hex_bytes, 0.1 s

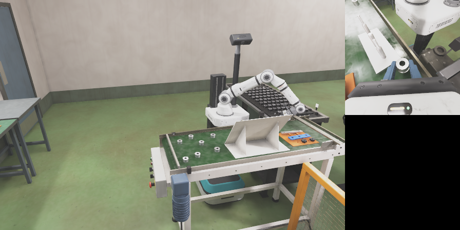R 856 892 1792, -73 64 23, 25 -6 97, 35. Base. Camera 932, -1 41 91, 100 3 0

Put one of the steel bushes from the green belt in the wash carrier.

7FE7E87E5815785754CDC800800800
